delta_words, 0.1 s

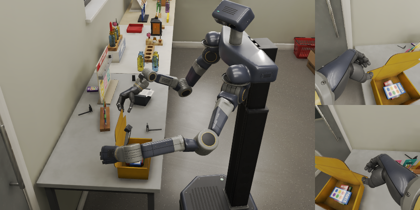R -180 949 1406, -7 71 -70, -99 1 11, 24, tips 15 28 125, 21 66 126, 4 66 125, -12 66 122, -28 69 109. L -205 947 1065, 3 71 70, 100 0 -5, 24, tips 15 -27 125, 21 -66 126, 4 -66 125, -12 -67 122, -27 -69 109. Base. Camera 1172, 0 55 84, 100 1 0

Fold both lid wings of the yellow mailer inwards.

R left 2 down 17 near 17 tipaway 0 close 4t500503500i500498499m499499500r500498500l500498500 L down 17 away 18 tipaway 0 close 4t500498500i500502500m500501500r500502500l500502500 B500500500
